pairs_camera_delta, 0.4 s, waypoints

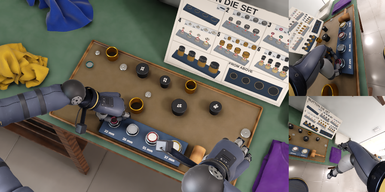R 158 153 944, 0 41 91, 65 -69 31, 96, tips 15 -12 123, 21 106 124, 4 106 125, -13 107 122, -28 104 102. L -96 76 1366, 0 41 91, -100 7 -3, 8, tips 18 -30 107, 18 -61 109, 6 -45 64, -10 -42 57, -22 -42 52. Camera 1321, 0 -41 -91

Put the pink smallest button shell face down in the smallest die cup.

R: position x=+0 y=+0 z=+0 | L: position x=+0 y=+2 z=+5 grip=-8 thumb thumb_x=+0 thumb_y=-2 thumb_z=-2 index index_x=+1 index_y=+5 index_z=-2 middle middle_x=+0 middle_y=+0 middle_z=+0 ring ring_x=+0 ring_y=+0 ring_z=+0 little little_x=+0 little_y=+0 little_z=+0
